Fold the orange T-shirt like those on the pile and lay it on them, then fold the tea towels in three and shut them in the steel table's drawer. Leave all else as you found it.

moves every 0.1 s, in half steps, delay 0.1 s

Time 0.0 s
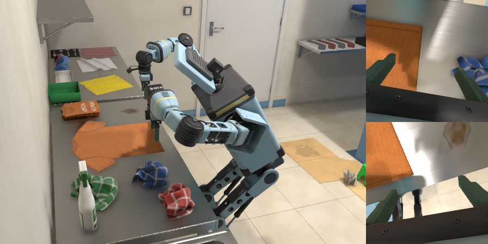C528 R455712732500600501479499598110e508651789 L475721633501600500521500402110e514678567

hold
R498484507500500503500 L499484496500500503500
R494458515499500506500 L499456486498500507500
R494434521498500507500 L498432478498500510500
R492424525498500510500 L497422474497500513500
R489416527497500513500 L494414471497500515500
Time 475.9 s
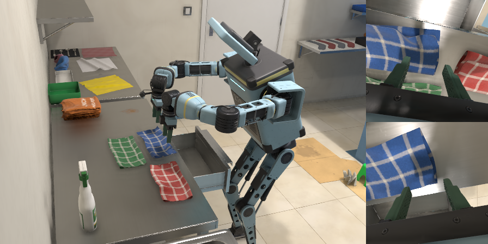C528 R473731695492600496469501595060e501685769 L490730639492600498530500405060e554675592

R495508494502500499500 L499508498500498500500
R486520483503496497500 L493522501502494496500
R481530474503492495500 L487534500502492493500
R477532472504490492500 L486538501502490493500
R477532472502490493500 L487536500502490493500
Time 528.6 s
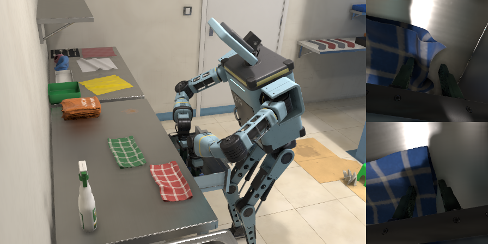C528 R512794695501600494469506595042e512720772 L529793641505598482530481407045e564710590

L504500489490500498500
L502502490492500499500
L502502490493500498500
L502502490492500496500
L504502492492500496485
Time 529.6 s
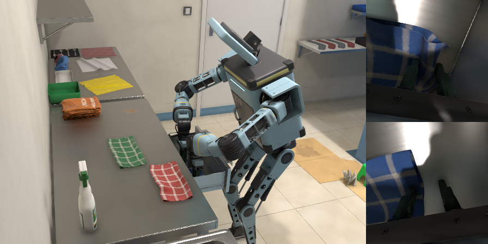C528 R512794695501600494469506595042e512720772 L531793636509595471529469409030e562709592

L502502490493500498500
L502502490493500498500
L504504492494500499500
hold
L500504497499500498500
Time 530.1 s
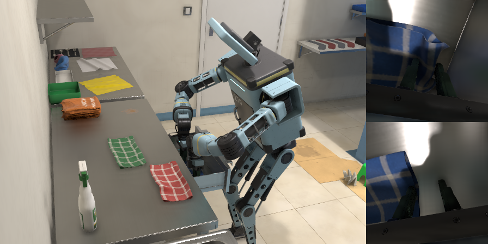C528 R512794695501600494469506595042e512720772 L531793635510594467529465411030e561709592

L500504497
hold
R499498498502500499478 L502502499500500500510
R499492496503500500500 L501496502503500500500
R499484493507500502500 L500488503506500501500
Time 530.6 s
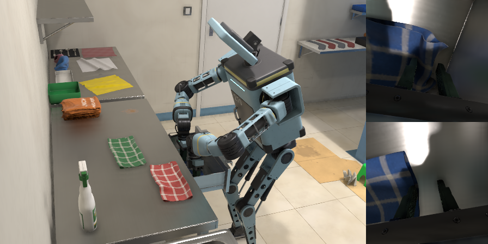C528 R512793695502600495470505595024e512719771 L531792634510594468529466411040e561709592

R501480492507500502500 L498482504507500502500
R501480489507500502494 L498478504508500504500
R504490483507500502500 L499482506510502502500
R505496475506500501500 L499484508511502504500
R506500469506500501500 L498486507514500504500
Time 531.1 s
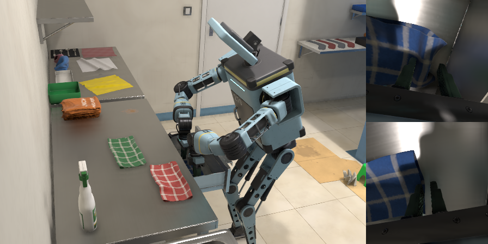C528 R512789691500600502469499595014e511718764 L531787636508597475529474408040e563706588

R506500469504500502500 L498484507514500504500
R507500471504500502500 L498486507514500504500
R506500472504500502500 L498486510514500504500
R503504482 L498490507511500504500
R502510493501500502500 L498494507510500502500
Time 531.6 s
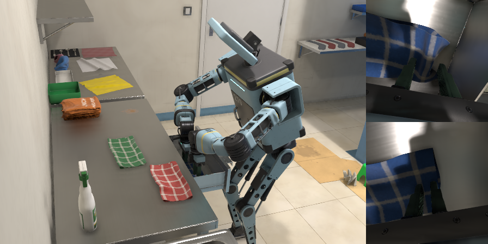C528 R514790683499600505470494595014e511719755 L530783638504599487530487406040e567704583

R501512502 L496496508510500502500
R501510502 L498498507508500504500
R500510500503500500500 L498498507508500504500
R500510500 L498496507508500501500
R500506500 L498498504506500501500
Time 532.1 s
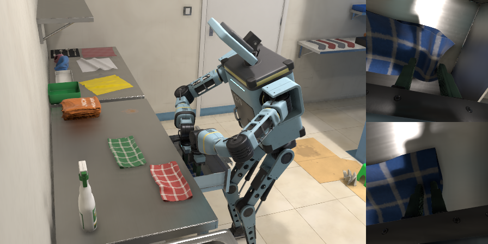C528 R514792684498600507470493595014e512721754 L530782640501600496530495405040e569704581

hold
L501500502
hold
R500502500
hold
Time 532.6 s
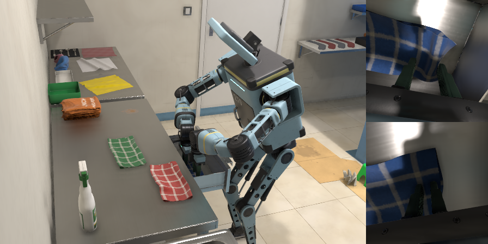C528 R514793684498600507470493595014e512721754 L530782640501600496530496405040e570705581

R500504500
R500506500
R500506500
R500506500
hold
R498504507
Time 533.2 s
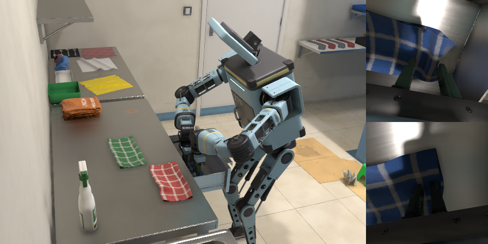C528 R514794683498600507470493595014e512721754 L530782640501600496530496405040e570704581

R496504514
R494506518503500500500
R495506519
R494504521504502502500
R494504521
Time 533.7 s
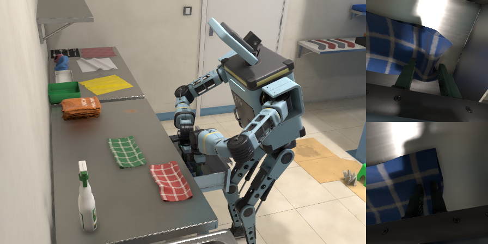C528 R513794687498600508470492595014e512721757 L530782640501600496530496405040e570705581

R494506521503500500500
R494506521
R494506521503500500500
R494506521
R494506521506500501500
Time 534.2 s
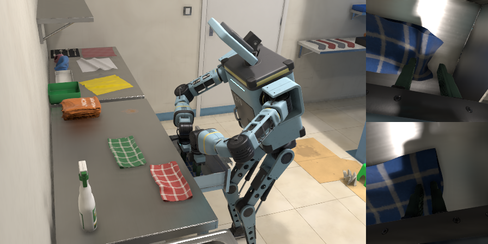C528 R511793692497600509470491595014e512720761 L530782640501600496530496405040e570705581

R494506521
R494506521
R494506521503500500500
R494506521
R494506521
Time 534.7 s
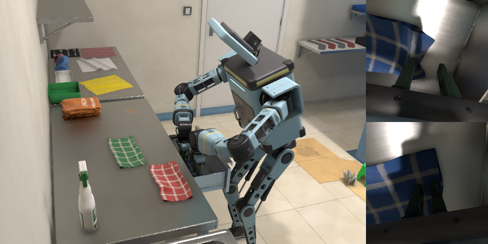C528 R510793696497599510470489595014e511720764 L530782640501600496530496405040e570705581

R496504514503500500500
hold
hold
L503498495500512500500
L510498490502524499500
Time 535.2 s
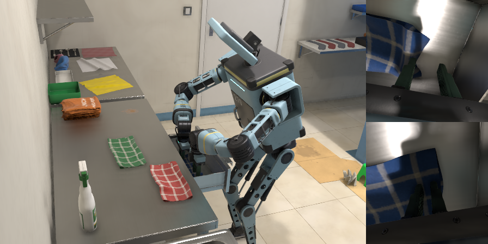C528 R509793697497599511470488595014e511719765 L530782639501600497524496403040e570704581

R500506503 L511496488503528500500
L510496487503528500500
L508496488503528500500
L508496488502528499500
L511496488502528499500
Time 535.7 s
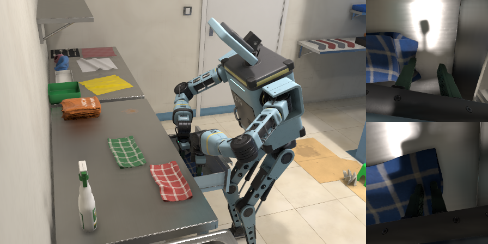C528 R509793697497599511470488595014e511719765 L533781636500600499498499400040e573701577

L510498490503530500500
L507502489501530502500
L504508492500530500500
L501510494500530500500
L501510494500530500500
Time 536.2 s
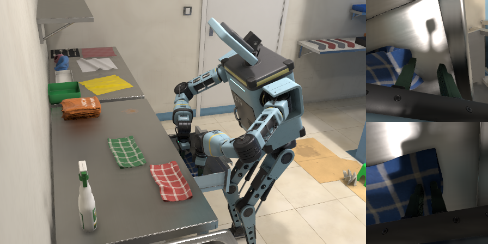C528 R509793697497599511470488595014e511719765 L535782634500600500469500405040e575700575

L502510493499530498500
L502510493499530498500
L502508493500530500500
L502510493500530500500
L503510495500530500500
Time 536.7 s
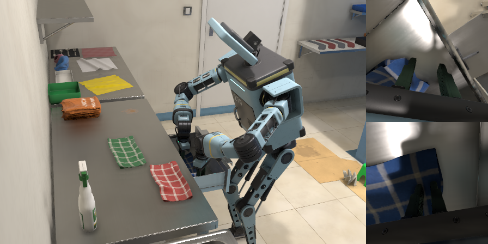C528 R509793697497599511470488595014e511719765 L535785632500600500446500416040e576699574

L503510495500530500500
L502510493500530500500
L502508493500528500500
L502504496500518500500e497492500
hold
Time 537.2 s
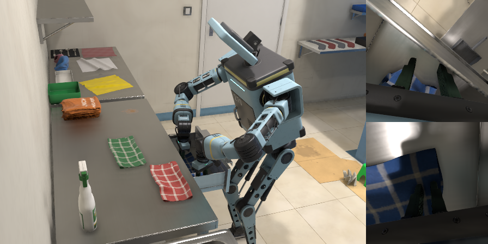C528 R509793697497599511470488595014e511719765 L536787631500600500427500432040e576699574

hold
hold
L496500517500504500492
L493500532500506500500
L489500537500508500500
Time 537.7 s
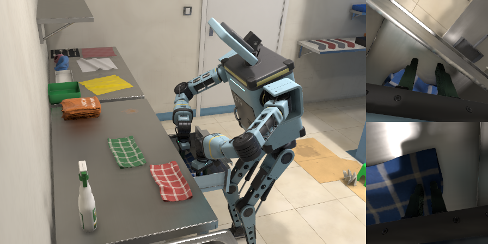C528 R509793697497599511470488595014e511719765 L535787634500600500425500434032e573699576

L491500536500508500500
L491500536500508500500
L491500536500508500500
L491498536500508500500
L492500535500508500500
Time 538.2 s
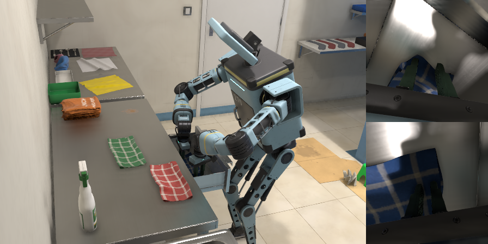C528 R509793697497599511470488595014e511719765 L533787644500600500420500440032e567701582

L493508524
L496518508
L498522501
L500522503
L500520503
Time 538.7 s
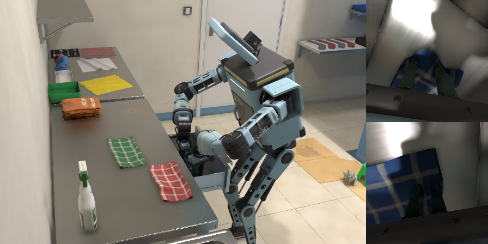C528 R509793697497599511470488595014e511719765 L532791647500600500419500441032e565703585

L498520501
L498514501
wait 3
L500502500
hold
L500504500
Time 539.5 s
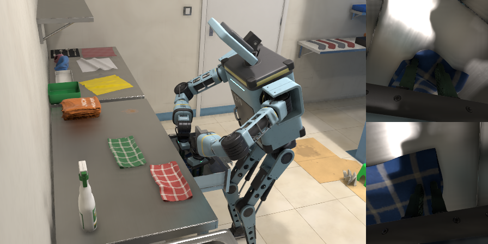C528 R509793697497599511470488595014e511719765 L532794647500600500419500442032e564705586

hold
L500504500
hold
L500504497
L503504495
L504504492
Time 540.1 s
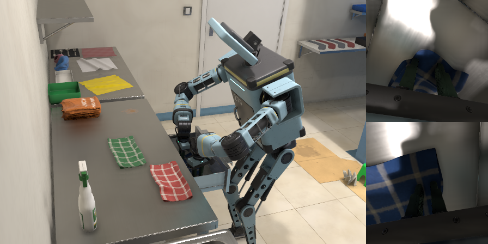C528 R509793697497599511470488595014e511719765 L532794647500600500419500442032e565705586

L505504491
L504504489
L504504489
L504504489
L504504489
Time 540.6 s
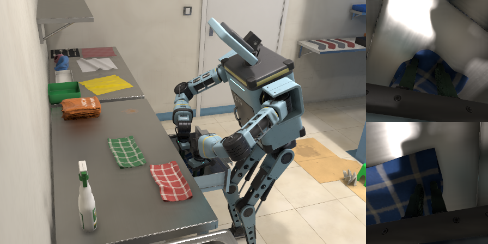C528 R509793697497599511470489595014e511719765 L533794645500600500419500442032e566705584

L504504489
L505504491
L505504491
L504504489
L504506489
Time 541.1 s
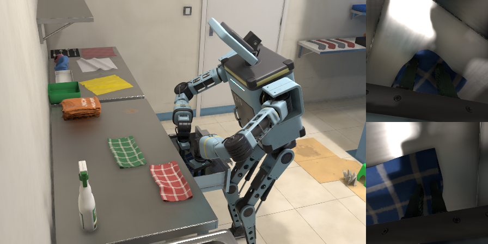C528 R509793697497599511470489595014e511719765 L534794643500600500419500442032e568705583

L505506488
L505504488
hold
hold
L500506497
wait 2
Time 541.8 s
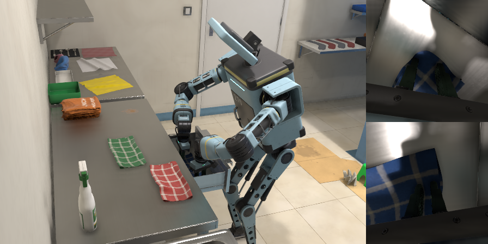C528 R509793697497599511470489595014e511719765 L535794642500600501419500441032e569704582

hold
R500488503500502500506 L502486496498498501508
R500470503497502500500 L501466494497496500500
R499458498494500499500 L497454497497496500500
R502458499496500498520 L500454500498494501510
R500456497496500498500 L500452503500482500500
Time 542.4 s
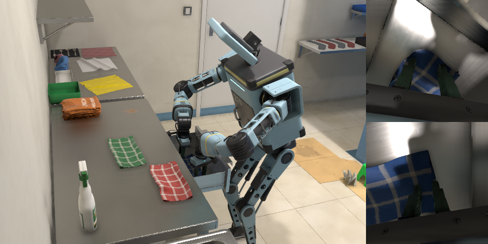C528 R509786697497600508470492595035e510717768 L535786641499600499421499439050e569700580

R500452497496500498500 L498450504500472500500
R500450500496500498500 L497450505500468500500
R502450499496500498500e488474510 L497452505500466500500
R502450499496500498500 L497450505500464500500
R502450499496500498500 L498450504502466499500
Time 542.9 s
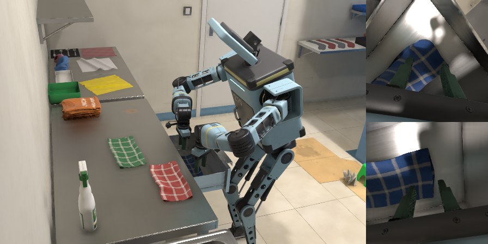C528 R510770697499600503470497595040e507711771 L534771642499600499446499416050e569695578

R502450499496500498500 L497450505502466499500
R500450497496498498518 L497448505500466500508
R500454497497496497500 L495452504499466498500
R500458497499494498500 L493458501499464498500
R500458497500492500500 L490458500500464500500
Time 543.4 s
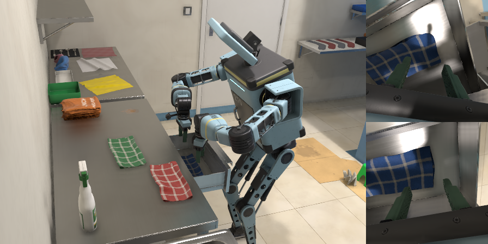C528 R510757696500600500467500594058e505706772 L532757643500600499476499403058e568690577

R502458499502490499500 L490456500500464500500
R500456497500490500500 L492456499500464500500
R502456496500490500500e491472492 L492458499500464500500e497476500
R502458496500492500500 L492458499500464500500e497476500
R500456497500492500500 L490456500500462500500e497478500
